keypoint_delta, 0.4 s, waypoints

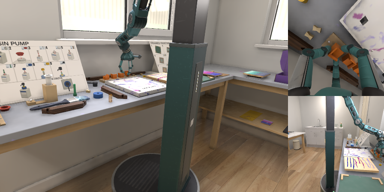R -112 280 1416, 0 100 0, -53 0 -85, 33, tips 0 -24 152, 22 12 152, -22 13 153. Base. Camera 1086, 1 31 95, 100 -5 0

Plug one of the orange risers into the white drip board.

R514457485491500487507501512t500509497i487493494m513492494 B500500500
